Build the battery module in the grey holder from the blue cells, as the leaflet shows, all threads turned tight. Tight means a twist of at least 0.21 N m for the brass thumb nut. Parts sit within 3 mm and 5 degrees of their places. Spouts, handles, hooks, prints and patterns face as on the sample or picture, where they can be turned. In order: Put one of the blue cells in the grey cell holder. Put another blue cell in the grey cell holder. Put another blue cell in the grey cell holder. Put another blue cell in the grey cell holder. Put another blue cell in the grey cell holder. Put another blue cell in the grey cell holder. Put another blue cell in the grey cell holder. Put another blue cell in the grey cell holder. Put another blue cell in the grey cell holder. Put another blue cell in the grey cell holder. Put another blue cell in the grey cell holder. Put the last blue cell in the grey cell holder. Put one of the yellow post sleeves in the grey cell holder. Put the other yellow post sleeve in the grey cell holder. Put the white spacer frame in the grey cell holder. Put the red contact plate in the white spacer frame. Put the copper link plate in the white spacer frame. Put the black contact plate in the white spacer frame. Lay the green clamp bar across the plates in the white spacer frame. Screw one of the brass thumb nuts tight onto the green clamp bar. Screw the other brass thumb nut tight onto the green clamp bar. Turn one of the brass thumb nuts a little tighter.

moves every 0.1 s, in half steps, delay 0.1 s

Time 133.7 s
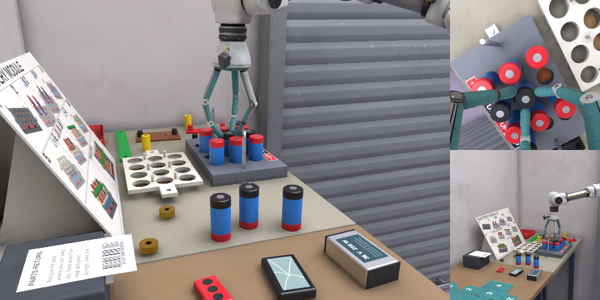C518 R503556463497600501426497568030t500480698i519512699m482511699e579469515

R525416431502498499500t500497500i503502500m497502500e492460471
R534432397501496497500t500497501i503501500m497501500e483460459
R544464371501494497500t500497501e472464447
R546486359499494498500t500497501m498501501
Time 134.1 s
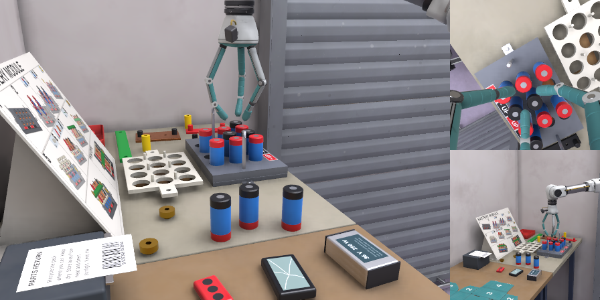C518 R507543451498600501425497566037t500476699i522513699m478513699e579462510

R551502354499494498500
R550508353497494499500e459482429
R550512353499494498500e459480420
R550510353497494499500e459484416
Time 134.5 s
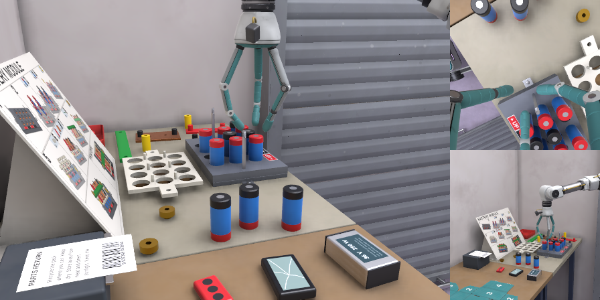C518 R515543427499600501423498564040t500474699i523513699m477514700e573457499

R550512353499494498500e459486408
R549516355497494499500e461492408
R545528369497494499500e463500411
R539542388497494499500
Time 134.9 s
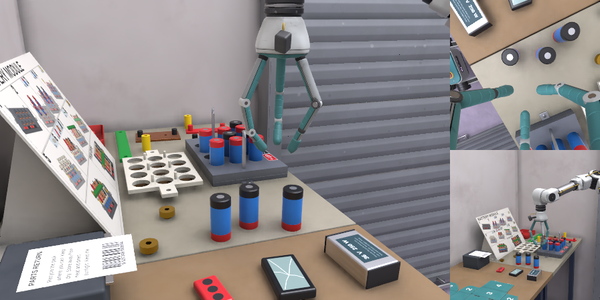C518 R523546402499600501421499561040t500474699i523513699m477514700e566453483

R528544424
R518542457
R509526482
hold
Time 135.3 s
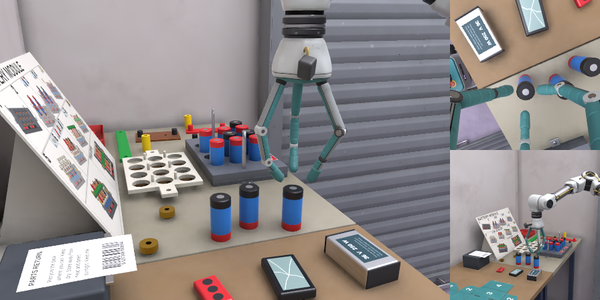C518 R527553390500600500420500559040t500474699i523513699m477514700e561455472

hold
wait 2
R500510500
R501524502
R501532502
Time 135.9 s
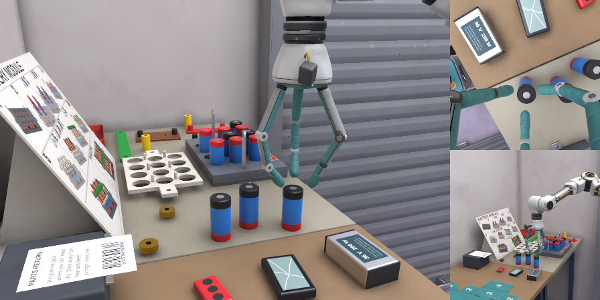C518 R527555390500600500420500559040t500474699i523513699m477514700e561456471

R500532500t500502500i498499500m503498500
R502524499t500504500i496498500m505497500
R502514499t500504500
Rt500504500i496498500m504497500
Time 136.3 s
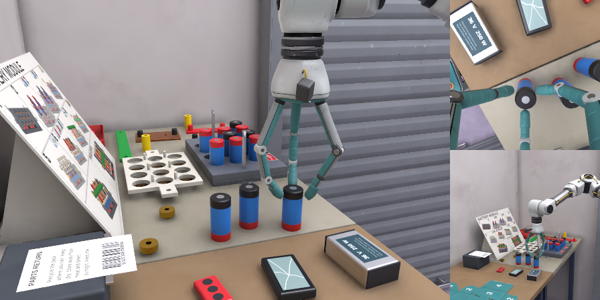C518 R527560390500600500420500559036t500475699i521512699m479512700e559459471

Rt500502500m503498499
Rt500509497i487493496m513492495
R504496498t500518494i476486491m524486490
R504484498t500523492i470483487m530483487
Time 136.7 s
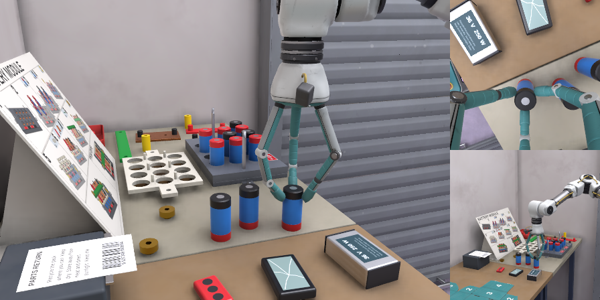C518 R527561390500600500420500559028t500479699i518511699m483510699e559459471

R502466499t500522492i470483486m531483486e506486499
R499434503i471483487m530484487e516470505
R497406513t500520493i471484487m529484487
R490388537
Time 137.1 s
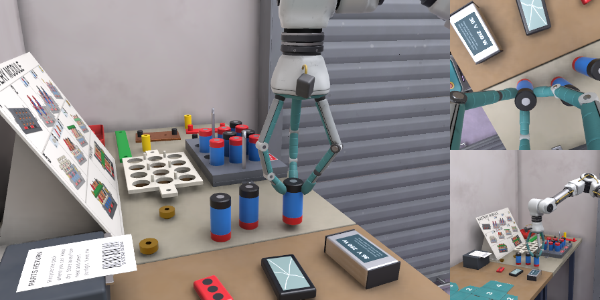C518 R527557390500600500420500559025t500482698i517510699m484509699e560457472

R482386566
R472406598
R465430619e537498584
R459452634e539506588
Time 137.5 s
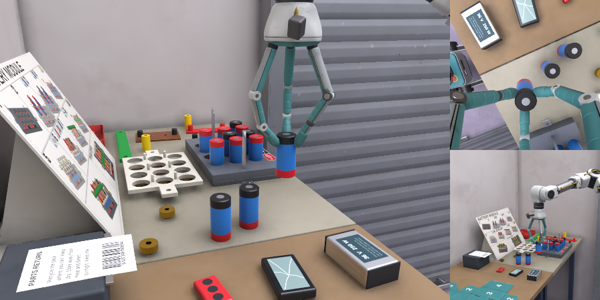C518 R524539400499600499420500559025t500482698i517510699m484509699e566451481

R457464639e540512585
R458468641e538520582
R458470641m530484486e537522576
R458470641
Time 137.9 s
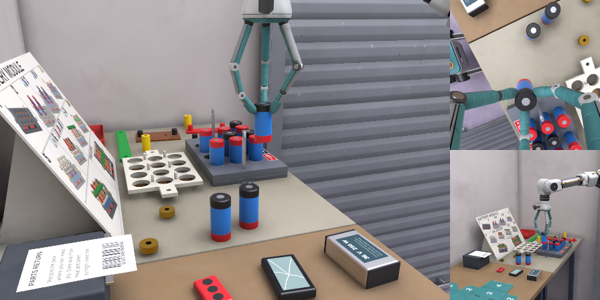C518 R516532423500600499420500559025t500482698i517510699m484509699e573453496

R458470641
R458470641i470483486
R458470641e526522545
R458470641e524518537
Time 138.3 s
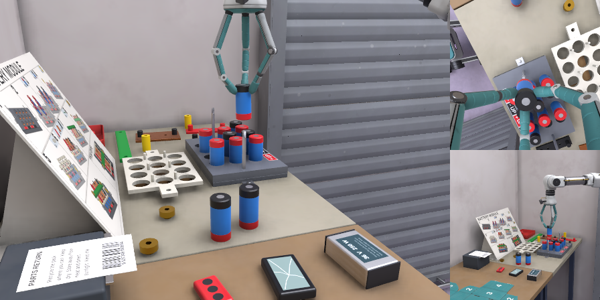C518 R508528447500600499420500559025t500482698i517510699m484509699e579457507

R457472639e520516530
R460492636e511524526
R463520625e506532524
R474564597e502544526
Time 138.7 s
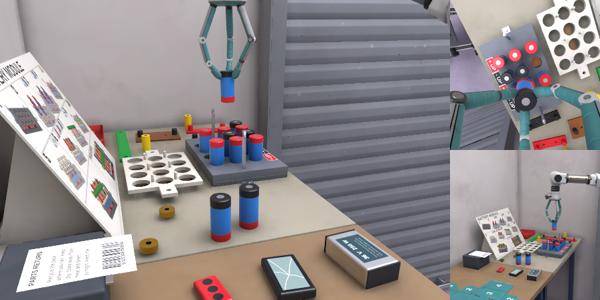C518 R501524471500600499419500559025t500482698i517510699m484509699e583460513

R481600564503500501500e499550523
R492620531i469483486m531484486e494552519
R497618513e491548514
R501594502e494538510
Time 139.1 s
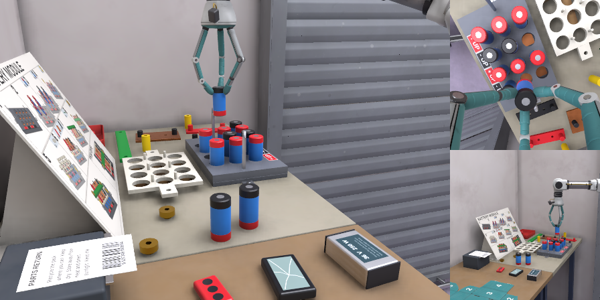C518 R496538484500600500420500559025t500482698i517510699m484509699e583467517

R504562498e494526505
R504532495e496514502
hold
R504502498
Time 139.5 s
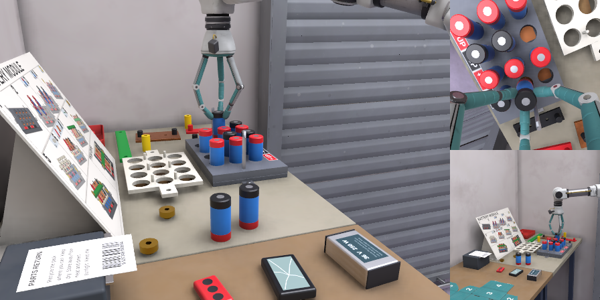C518 R496552485500600500420500559025t500482698i517510699m484509699e582472519

hold
hold
hold
R501498497501500502500
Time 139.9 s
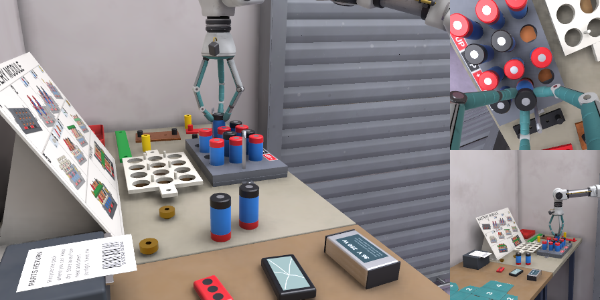C518 R496553485500600500420500559025t500482698i517510699m484509699e583472519

R501502497502500504500
R502506499
R504512498
R504518498
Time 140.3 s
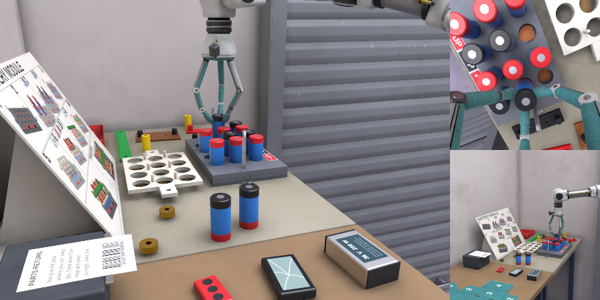C518 R496554485498600501420498559025t500482698i517510699m484509699e583472519

R503522496i469484486m531485487
R504520498
R504514498501500502500
R502506499
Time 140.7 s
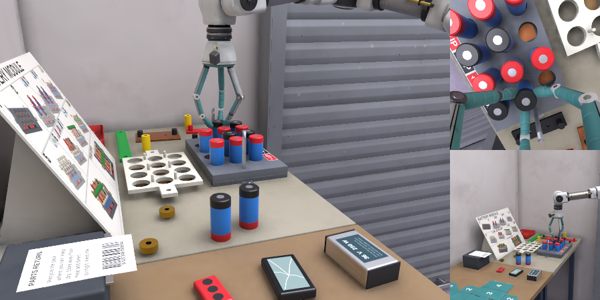C518 R496558485498600501420498559025t500482698i517510699m484509699e582474519

hold
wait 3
Rt500510497i484492494m516492494
Rt500501500i500500501m500500501
Rt500499500i501500500m499500500
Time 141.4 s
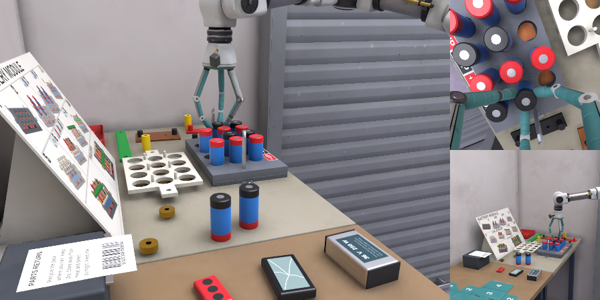C518 R496559485498600501420497559025t500481698i517510699m484509699e583474520

R504492498t500498500i501500500m499501500
R503484496t500498500i501500499m499501499
R503468494t500501499i499500499m501500499
R504442487t500497500i502502500m498501500
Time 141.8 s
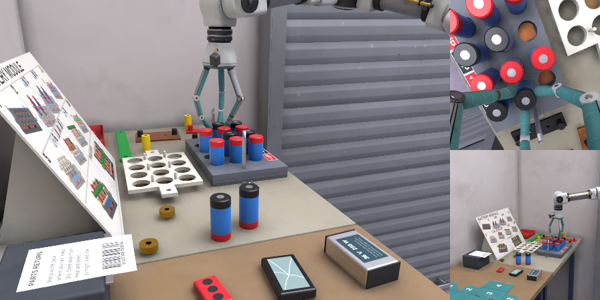C518 R496558485498600501420497559031t500479698i520511699m481511699e583474520

R508420471500502500500t500498500m498501500e497468486
R512414440500506500500t500497500i503502500m496502500
R516426409500510500500t500498501i502501500
R519454380499512498500t500497501m498501500
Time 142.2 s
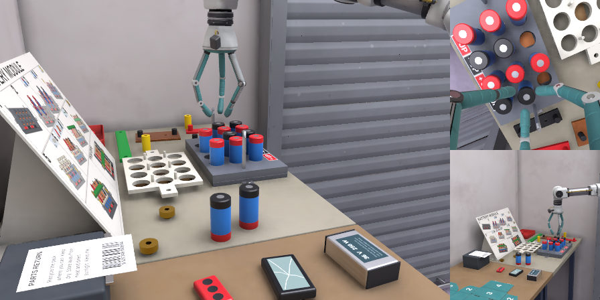C518 R497547481497600501420497560035t500477698i521513699m479512699e583470518

R520480364499512498500e463472450
R522498356499514498500t500498501e459474442
R524504355499514498500e456476437
R522506356500514500500i501500500e457480434
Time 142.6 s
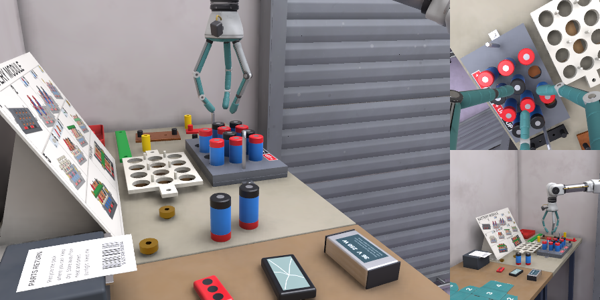C518 R500542460498600501425498566039t500474699i522513699m478513699e578464510

R522506356498514501500e457480430
R522508356498514501500e458484427
R522508356497514499500e455486417
R524508355497514499500e456486410
